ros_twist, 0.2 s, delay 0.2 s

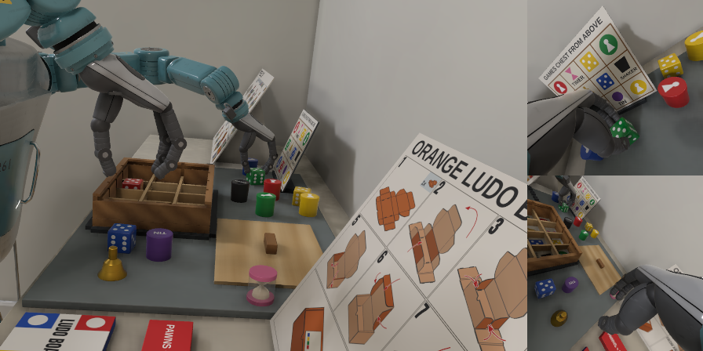R 457 -320 184, 0 0 -100, 94 34 0, 44, tips 15 18 124, 21 76 126, 5 77 126. L 658 231 51, 0 0 -100, -95 -31 0, 31, tips 15 -24 124, 21 -70 125, 4 -71 125. Base. Camera 557 -915 347, 10 96 -26, 99 -8 10

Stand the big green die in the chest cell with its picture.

right_twist: {linear: {x: 0.000, y: 0.000, z: 0.000}, angular: {x: 0.00, y: 0.00, z: 0.00}}
right_gripper: {position: 0.044}
right_thumb: {thumb_x: 0.000, thumb_y: 0.000, thumb_z: 0.000}
right_index: {index_x: 0.000, index_y: 0.000, index_z: 0.000}
right_middle: {middle_x: 0.000, middle_y: 0.000, middle_z: 0.000}
left_twist: {linear: {x: 0.000, y: 0.000, z: 0.060}, angular: {x: 0.00, y: 0.00, z: 0.00}}
left_gripper: {position: 0.016}
left_thumb: {thumb_x: 0.000, thumb_y: 0.000, thumb_z: 0.000}
left_index: {index_x: 0.000, index_y: 0.000, index_z: 0.000}
left_middle: {middle_x: 0.000, middle_y: 0.000, middle_z: 0.000}
cmd_vel: {linear: {x: 0.000, y: 0.000}, angular: {z: 0.00}}
